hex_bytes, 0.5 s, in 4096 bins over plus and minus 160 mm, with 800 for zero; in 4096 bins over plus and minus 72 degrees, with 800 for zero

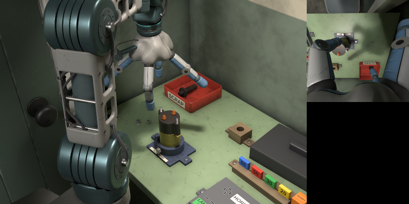R -39 608 901, 0 100 0, 15 0 99, 124, tips 0 -71 158, 124 0 138, 0 71 158, -124 0 138. Camera 767, -4 59 81, 100 7 0

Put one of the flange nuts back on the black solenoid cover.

9789FFB2980A8077E97B88008ED80280080080080072F801800800800
